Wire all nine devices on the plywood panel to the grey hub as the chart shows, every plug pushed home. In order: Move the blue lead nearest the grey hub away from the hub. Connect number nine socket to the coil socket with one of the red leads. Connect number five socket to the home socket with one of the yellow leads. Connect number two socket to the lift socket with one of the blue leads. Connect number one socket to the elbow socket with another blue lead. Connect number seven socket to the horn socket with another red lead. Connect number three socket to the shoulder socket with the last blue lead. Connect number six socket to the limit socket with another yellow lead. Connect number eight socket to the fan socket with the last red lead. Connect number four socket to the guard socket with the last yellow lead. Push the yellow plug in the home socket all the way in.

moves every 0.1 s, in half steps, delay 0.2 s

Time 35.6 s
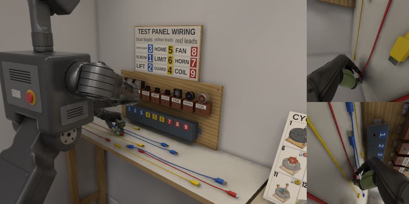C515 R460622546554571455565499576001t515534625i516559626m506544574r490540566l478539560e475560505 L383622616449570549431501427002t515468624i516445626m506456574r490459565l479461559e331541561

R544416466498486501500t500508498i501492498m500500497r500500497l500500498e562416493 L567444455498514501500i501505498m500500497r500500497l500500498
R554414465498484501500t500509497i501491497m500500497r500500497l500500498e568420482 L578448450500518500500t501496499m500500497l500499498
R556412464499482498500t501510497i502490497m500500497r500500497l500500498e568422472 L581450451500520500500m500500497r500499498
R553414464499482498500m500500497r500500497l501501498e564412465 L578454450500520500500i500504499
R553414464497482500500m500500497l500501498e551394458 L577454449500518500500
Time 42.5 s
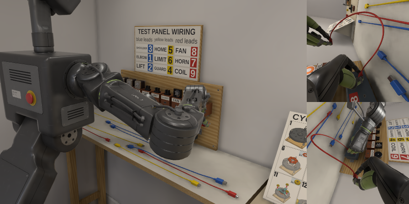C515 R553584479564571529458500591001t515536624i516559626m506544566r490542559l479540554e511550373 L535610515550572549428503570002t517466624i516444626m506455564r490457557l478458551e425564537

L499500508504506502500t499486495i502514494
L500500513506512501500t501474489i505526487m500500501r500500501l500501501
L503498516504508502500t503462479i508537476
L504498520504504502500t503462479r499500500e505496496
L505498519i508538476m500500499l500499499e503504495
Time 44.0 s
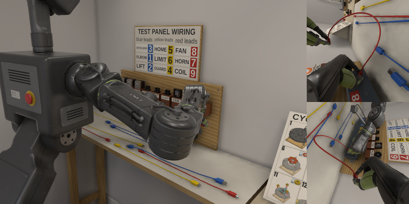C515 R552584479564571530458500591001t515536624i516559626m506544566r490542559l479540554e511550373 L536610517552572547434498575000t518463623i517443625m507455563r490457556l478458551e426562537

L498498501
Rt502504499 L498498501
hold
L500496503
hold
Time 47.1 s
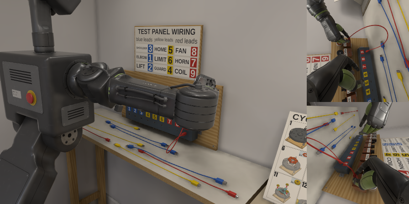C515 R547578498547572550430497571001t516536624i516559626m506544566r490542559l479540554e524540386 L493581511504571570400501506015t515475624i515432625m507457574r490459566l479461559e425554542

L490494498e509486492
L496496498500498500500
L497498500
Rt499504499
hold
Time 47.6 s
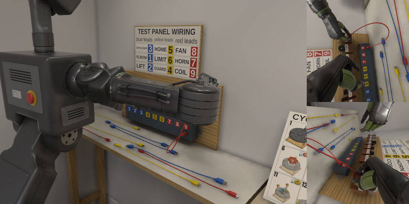C515 R547578500545572552427496568001t516536624i516559626m506544566r490542559l479540554e526538388 L490579511498571571400500497015t515475624i515432625m507457574r490459566l479461559e427548541

hold
hold
hold
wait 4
R500500497498502501500
R505502496496502501500
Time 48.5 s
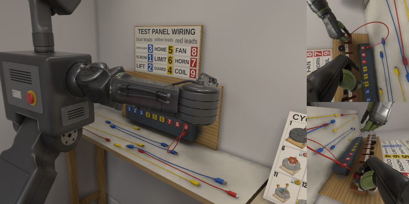C515 R547578500545572552427496568001t515536624i516559626m506544566r490542559l479540554e526538388 L490579511498571571400500497015t515475624i515432625m507457574r490459566l479461559e427548541

R506500501496502501500
R504500507
R500502510t502504499
R500500510
R501498507
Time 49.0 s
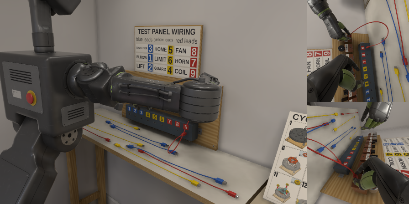C515 R549579501545574550428497570001t515536624i516559626m506544566r490542559l479540554e527537390 L490579511498571571400500497015t515475624i515432625m507457574r490459566l479461559e427548541

R504498505
Rt499505498i500495498
Rt498504499i500496499
Rt498505498i500495498
Rt499506498i501494498
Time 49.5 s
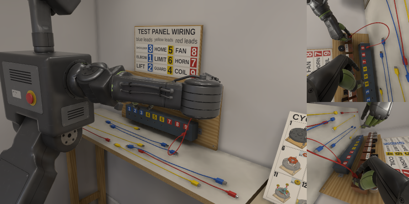C515 R550579502545574550428497570001t517536624i516559625m506544566r490542559l479540554e528535391 L490579511498571571400500497015t515475624i515432625m507457574r490459566l479461559e427548541

Rt499507498i501493498m500500499r500501499l500501499
Rt499508498i501492498m500500498r500501498
Rt499509497i501491497m500500497l500501498
Rt500510497i502490497m500501498r500501498
hold
hold
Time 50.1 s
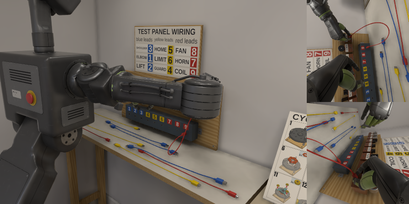C515 R550579502545574550428497570000t516536624i516558625m507544564r490543557l478541552e528535391 L490579511498571571400500497015t515475624i515432625m507457574r490459566l479461559e427548541

R495496497t499510497m500500499
R492496494
R489494486t499508497i500492497
R486492480t500505499i500495498
R487492482t501504499i500496498m500499502r500499501l500500501
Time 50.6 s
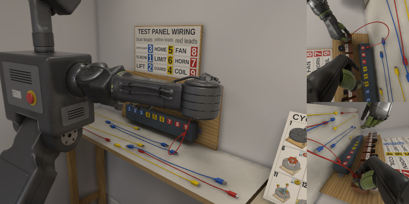C515 R549579502545574550428497570001t515536624i517559625m507545563r490543556l478542551e527536391 L490579511498571571400500497015t515475624i515432625m507457574r490459566l479461559e427548541

R491494489t501504499m500499503r500499502l501499502
R493496495
Rm500500502
hold
hold
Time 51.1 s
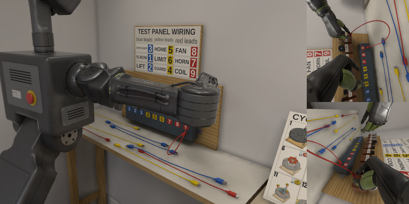C515 R547578498545574550428497570001t515536624i516559625m507544565r490542558l479541553e525539387 L490579511498571571400500497015t515475624i515432625m507457574r490459566l479461559e427548541

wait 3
Rm500500501r500499501l500500501
hold
hold
R498514478500516500500
R498532457499532498500
R500536450500538497500
R500534453500538497500t501506498i501495499
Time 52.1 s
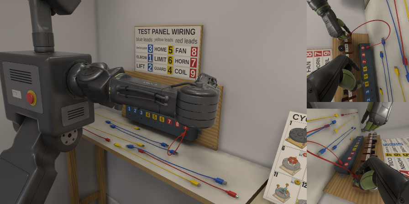C515 R548580496547574547432497573001t515536624i516559625m507544567r490541559l479541554e524540385 L490579511498571571400500497015t515475624i515432625m507457574r490459566l479461559e427548541

R504534458499538498500t501507498i501494499m500500499r499501499l500500499
R506534461499538498500t501508498i501492498m500500498r499501498l500501498
R509532467500538497500i501491497m500500497e480510483
R511532470499538498500t501505499i501494498m500501498r500501498e491504492
R513532471499538498500t500504499i500496499e499498498
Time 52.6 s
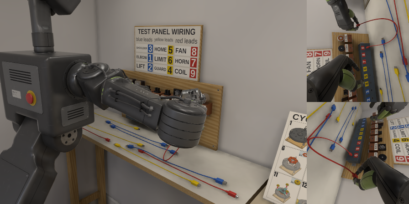C515 R550590483562574527462498592000t515536624i516559625m507544566r490542558l478541553e515546375 L490579511498571571400500497015t515475624i515432625m507457574r490459566l479461559e427548541

R514530473500538497500m500500501r500500501l501499501e505494506
R515528474500538497500m500499502e512490511
R516528476499538498500i501496499r500499502e521484519
R515526477499538498500i501495498e527480527
R515526477500538497500e531476531
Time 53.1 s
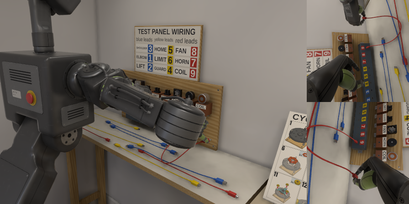C515 R554600474569573503497499600001t515536624i516559625m507544565r490542558l479541553e515545375 L490579511498571571400500497015t515475624i515432625m507457574r490459566l479461559e427548541

R515526477500538497500t501505498e535476539
R513526479500538500500i500496499m500500501e537478545
R513524479500538500500t501506498i501495499
R516524479499538498500t501507498i501494498m500500499r500500499
R516526479499538498500t501505499r500501499
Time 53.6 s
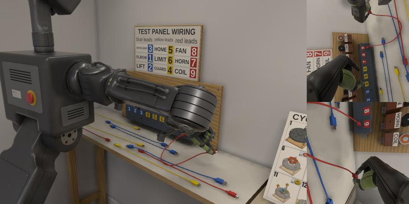C515 R559608466566572478532499595001t515536624i516559625m507544566r490542559l479541553e524539385 L490579511498571571400500497015t515475624i515432625m507457574r490459566l479461559e427548541

R513528479499536498500t501506498l500501499e524506545 Le502500496
R508534485499524498500t500505499i500495499e514514535
R502540490499512498500t500505499i500497500
R500536497t500504499i500496499m500500501r500499500l500499501
R497532500500502500500r500499501
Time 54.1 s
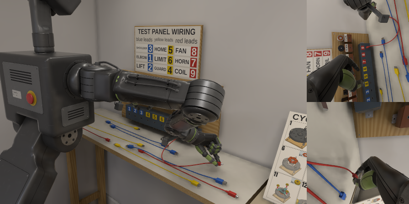C515 R563616460556571458560499580001t515536624i516559625m507544565r490543558l478541553e531539397 L490579511498571571400500497015t515475624i515432625m507457574r490459566l479461559e427548541

R497518500
hold
hold
hold
hold
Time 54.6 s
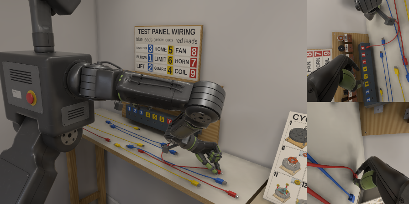C515 R563624460556571457562499578001t515536624i516559625m507544566r490542559l478540553e533541402 L490579511498571571400500497015t515475624i515432625m507457574r490459566l479461559e427548541

hold
hold
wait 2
R499498498t500502499i500498499
Rt499500500i500499500
Rt500498500i500502500
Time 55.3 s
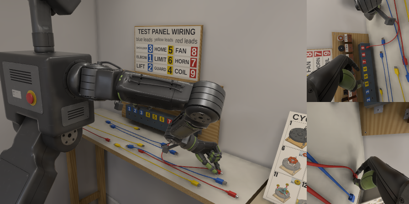C515 R563623460555571457562499578001t515536624i516559625m507544566r490542559l478540553e533541402 L490579511498571571400500497015t515475624i515432625m507457574r490459566l479461559e427548541

Rt500496500i499504500
Rt501490500i500509500m500500502r500500502l500500501
Ri499507500r500498503l500500502
Rt500495500i500504500m499500502r500498503
Rm499500502r500499503l500500502
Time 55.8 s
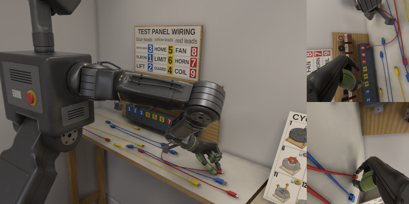C515 R563624460555571457562499578011t515529624i515566625m507544567r490541560l478540554e533541402 L490579511498571571400500497015t515475624i515432625m507457574r490459566l479461559e427548541

Rm500500502
Rm500500502r500500502l500500502
Rm500500502r500500502
Rm500500502l501500502
Rm500500502r500501502l501499502
Rm500500502
Rm500500502
Rm500500502
hold
R497486500
R497468500
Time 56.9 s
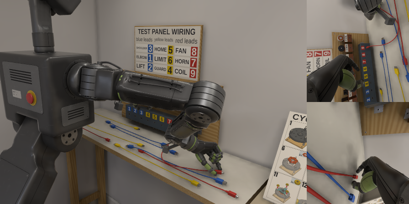C515 R563624460555571457562499578015t515526624i515568625m507543573r490541566l479539559e533541402 L490579511498571571400500497015t515475624i515432625m507457574r490459566l479461559e427548541

R497454500
R497448500
R497456500
R497472500
R499486498
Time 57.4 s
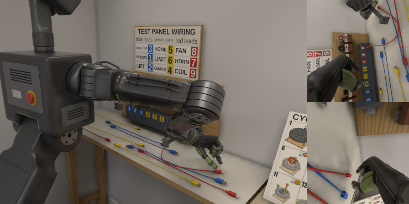C515 R563615460555571457562499578015t515526624i515568625m507543574r490541566l479539559e531539397 L490579511498571571400500497015t515475624i515432625m507457574r490459566l479461559e427548541

hold
R498496501
hold
hold
hold
R496498498500484500500
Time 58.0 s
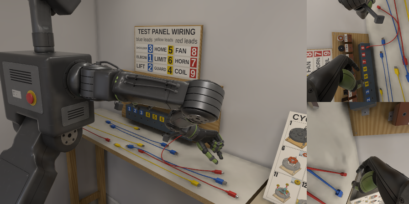C515 R563612460555571457562499578015t515526624i515568625m507543574r490541566l479539559e530538395 L490579511498571571400500497015t515475624i515432625m507457574r490459566l479461559e427548541

R495498497500468500500
R494496492500462500500
R495496494500462500500
R495496497500466500500
R496498498500472500500
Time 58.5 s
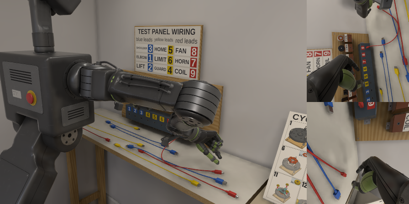C515 R563612459564571470543499590015t515526624i515568625m507543574r490541566l479539559e525537387 L490579511498571571400500497015t515475624i515432625m507457574r490459566l479461559e427548541

R496498498502480499500
R499498498502488499500
hold
hold
hold
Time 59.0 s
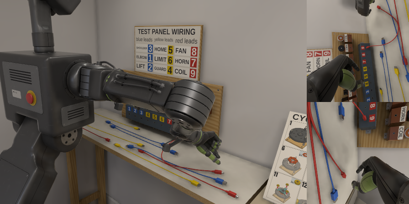C515 R563612460569571484524499597015t515526624i515568625m507543574r490541566l479539559e520536380 L490579511498571571400500497015t515475624i515432625m507457574r490459566l479461559e427548541

R497496500
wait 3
R499524498500498500500
R497550497500496500500
R496550498
R496538498
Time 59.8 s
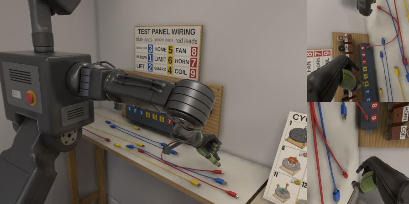C515 R563615459569571484523499597015t515526624i515568625m507543574r490541566l479539559e520536380 L490579511498571571400500497015t515475624i515432625m507457574r490459566l479461559e427548541

R497528500
R497518500
R497508500
hold
Rt502499500
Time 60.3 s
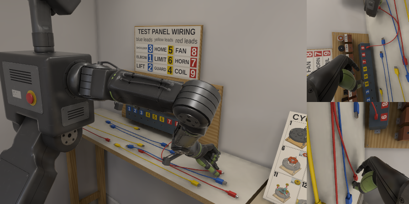C515 R563624459569571485522499597015t514526624i515568625m507543574r490541566l479539559e525538386 L490579511498571571400500497015t515475624i515432625m507457574r490459566l479461559e427548541

hold
Rt502504500i500496500
R496498498
R497496497i501495500
Rt501504500i500495500
R497496500t501504500i501495500
Ri501495500
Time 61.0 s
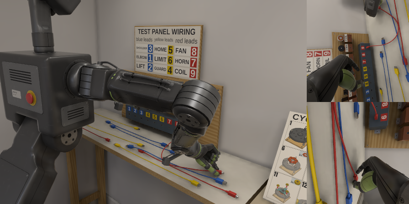C515 R562624459569571485522499597010t514529624i515565625m507543574r490541566l479539559e524538386 L490579511498571571400500497015t515475624i515432625m507457574r490459566l479461559e427548541

Rt501504500i501494500
Rt500503500i500494500
Rt500503500i501494500
R497494500t500501500i500497499
R492468496499498498500t501505498i501493497m500500499r500500499
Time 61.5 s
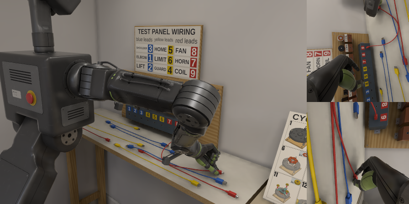C515 R562624459569571485522499597002t515534624i516559626m507543574r490541566l479539559e524537386 L490579511498571571400500497015t515475624i515432625m507457574r490459566l479461559e427548541

R485442497499494498500t501510497i502490496m500500497r500500497l500500497
R478436511500482500500t501507498i501494498l501500497
R475440529501470502500t501505499i501496499m500500497r500500497
R477446538501464502500m500500497r500500497l500500498
R476450540501462502500t501506498i501494498m500500497r500500497l500500498
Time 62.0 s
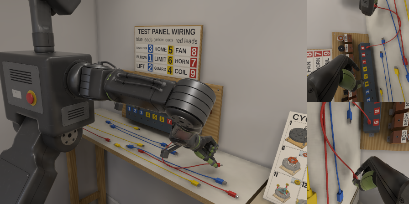C515 R560614460570571489516500599001t515534624i516556625m507544572r490540564l479539557e519535379 L490579511498571571400500497015t515475624i515432625m507457574r490459566l479461559e427548541

R478452542501462502500t501507498i501493498m500500497r500500497l500501498
R478452542501462502500t501508497i501492497m500500497r500500497l500501498
R478450542501462502500t501509497i501491497m500500497l500501498
R479452541501464502500t501510497i501490496m500500497r500501498l500501498
R484460534500472500500t501511497r500501498l500501498
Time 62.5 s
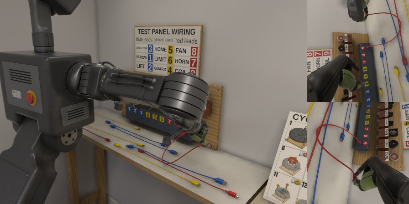C515 R554601472568572514480499598001t515534624i516557626m507544567r490540560l479540554e516530376 L490579511498571571400500497015t515475624i515432625m507457574r490459566l479461559e427548541

R489468527502478499500m500501498
R489472525503480500500t501509497i501492497r499501499
R491474523501482502500t501504499i501496499
R493476519500484500500m500500501r500501501l500500501
R494480521500486500500m500499502
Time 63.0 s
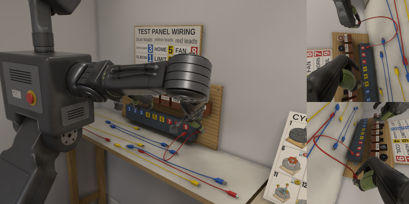C515 R550591482562572532455498590001t515535624i516557625m507545564r490541557l478541551e518520380 L490579511498571571400500497015t515475624i515432625m507457574r490459566l479461559e427548541

R494480521501488502500r500500502l501499502
R494482521501488502500
R492482522500486500500m500500501
R494480524500484500500
R494472534503478500500m500500501
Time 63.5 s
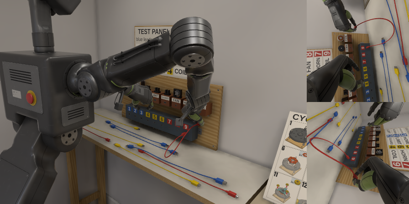C515 R549585488556572541444497583001t516534624i516557626m507544565r490542559l479541553e521502393 L490579511498571571400500497015t515475624i515432625m507457574r490459566l479461559e427548541

R495468541501474502500
R494476531500480500500
R496486517500490500500
hold
hold
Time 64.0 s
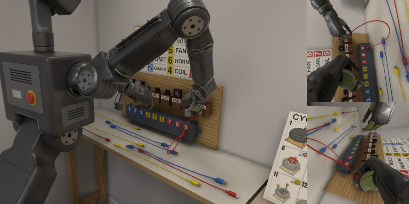C515 R547579498547572551429497570001t516534624i516557626m507544566r490542559l479541553e520488412 L490579511498571571400500497015t515475624i515432625m507457574r490459566l479461559e427548541

hold
hold
hold
hold
hold
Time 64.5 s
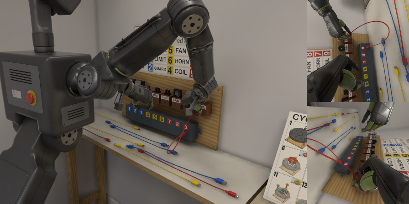C515 R547578498546572552428497569001t516534624i516557626m507544566r490542559l479541553e520488413 L490579511498571571400500497015t515475624i515432625m507457574r490459566l479461559e427548541

hold
R497494505502498499500
R499494511
R500498513
R502500512
R500500510
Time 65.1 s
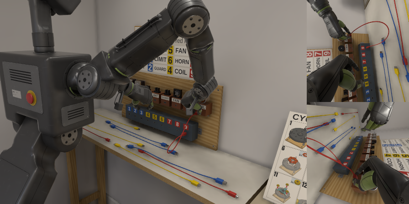C515 R548578500546572552428496569001t516534624i516557626m507544566r490542559l479541553e521488414 L490579511498571571400500497015t515475624i515432625m507457574r490459566l479461559e427548541

R501500507
R502498506
R504496505
Rt500506498i500494498
Rt500507498i501493498m500500499r500500499
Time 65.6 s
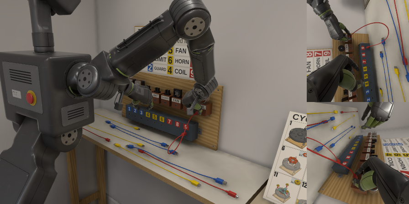C515 R548579502546572552428496569001t516534624i516557626m507544566r490542559l479541553e522489416 L490579511498571571400500497015t515475624i515432625m507457574r490459566l479461559e427548541

Rt500508498i501492498m500501498l500501499
Rt499509498i501491497r500501498l500501498
Rt499510497i501490496m500501498r500501498
Ri502489496
Rr500501499
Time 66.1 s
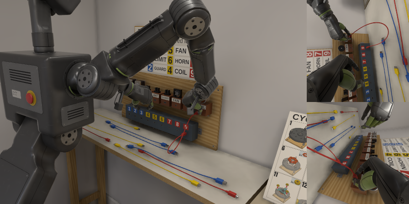C515 R549578502546572552427496569001t516535624i516557626m507545565r490542558l478541552e522489416 L490579511498571571400500497015t515475624i515432625m507457574r490459566l479461559e427548541

Rm500500499
hold
Rt500514495i502486494
R503498503499498498500t502527488i504474487m500499501r500499501l500500501
R508498506497498497500t504538479i507462477
R511498507497498497500t504538479r499500500l501500500
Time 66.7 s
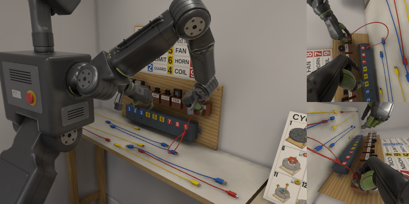C515 R549578502546572552427496569001t516535624i517557625m507545563r490543557l478542551e522489416 L490579511498571571400500497015t515475624i515432625m507457574r490459566l479461559e427548541

R512498508497498497500i507462476m500501499l500500499
R515498511497498497500i508461475r500501499
R517498512497498497500r500500499
R519500510
R516502507
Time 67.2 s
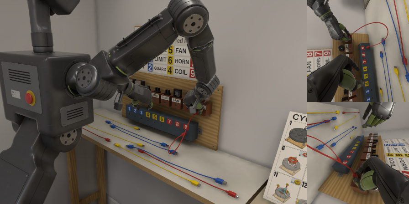C515 R550579503546573552426499567000t517537623i517557625m507545563r490543557l478542551e522487420 L490579511498571571400500497015t515475624i515432625m507457574r490459566l479461559e427548541

R516502507
R515504511t504534481
R514500514
R517496514
R516498513
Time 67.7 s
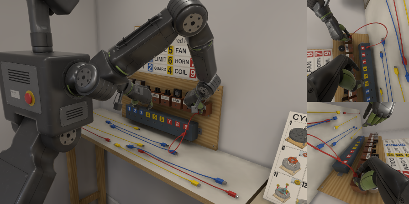C515 R551579504545573552425500566000t516538622i516558625m507545563r490543556l478541551e522487422 L489578510498571571400500497015t515475624i515432625m507457574r490459566l479461559e428548541

R515500508
R507500505
R498498501502504499500
R498498501
hold
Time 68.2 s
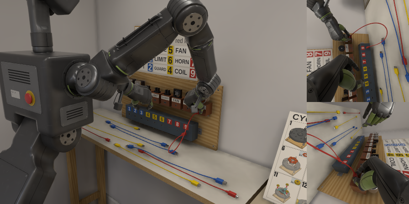C515 R551578504545573552425500566000t517538623i516558625m507545563r490543556l478541551e522487422 L490579511498571571400500497015t515475624i515432625m507457574r490459566l479461559e428548541

Rt505535480
hold
Rt503528487i506468483
Rt501510497i502488496
Rt500499500i500501500
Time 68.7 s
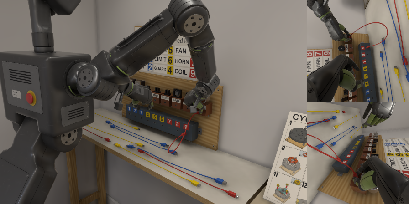C515 R550578504546572551426500567000t517537623i516558625m507545563r490543556l478541551e522487420 L490579511498571571400500497015t515475624i515432625m507457574r490459566l479461559e427548541

Rt500497500i499503500
Rt500496500i499505500
Rt499490500i499510499m500498503r500499502l501498502
Rt498491501m500499503r500498506l501498505
Rt499494501i500505500m499499507r500499504l500500504
R493492495m499499507l500500503
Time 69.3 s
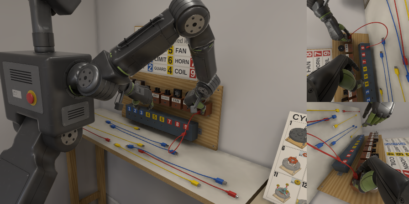C515 R551579504546572551426500567011t516529623i515566625m507544565r490542558l478540552e522487420 L490579511498571571400500497015t515475624i515432625m507457574r490459566l479461559e427548541

R482474481i500499500m500500506r500500502 L496498501
R469454463500504500500m500500504l500500502e464470454 L494498508500498500500
R468452446500516500500r500500502 L481494539500488500500e485474523
R477460438500528500500r500500502l501500502 L464492572500478500500e468468542
R490470454500534500500r500500502 L452494589500474500500e456470550
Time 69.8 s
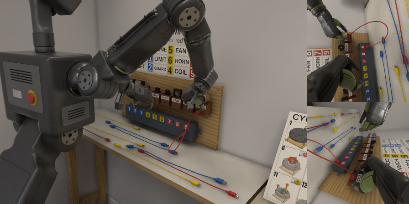C515 R547572498548572550428500569015t515525624i515569625m506543573r490541563l478540557e517484415 L489579513497571571400500495015t515475624i515432625m507457574r490459566l479461559e427548542

R499482477500536497500r500500502 L445498593500474500500e450468549
R502496506499536498500l500499501e504530455 L444500583500476500500e451458544
R500506526497532500500r500499501e487438600 L443506569500478500500e456452534
R493514535496532501500r500499501e477406654 L447508555501482502500e462456526
R486520540497532497500e481422662 L457508539500486500500e474466516
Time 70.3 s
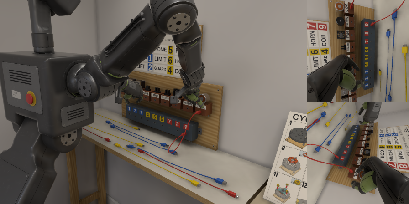C515 R546567490560571536450498587015t515525624i515569625m506543574r490541565l478539559e511486397 L475579536481571568404500472015t515475624i515432625m507457574r490459566l479461559e415538555

R484530540498532494500e493458636 L465510527500490500500e481478511
R482528531498526494500e508490585 L467508522500494500500e481490511
R483522520500520497500e519510542 L468508521500494500500
R475520520502518499500 L467510520500492500500
R462530529502518499500 L461516522501492502500
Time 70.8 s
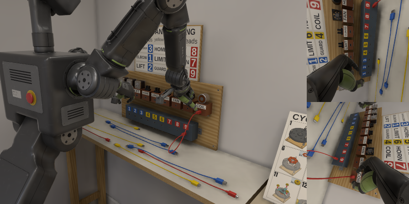C515 R542572499567571521469500595015t515525624i515569625m506543574r490540566l478539559e508473425 L464582546474571565407500462015t515475624i515432625m507457574r490459566l479461559e406530560

R451536535500518500500e540524573 L456520529501492502500e470490514
R445542543496524498500e542544564 L452522532500492500500e465486514
R418564558496536498500e552580582 L445528530500492500500e456500516
R385588577496548498500e571618617 L439526530502492499500e450508518
R350616601496562498500e591670656 L434530534500490500500
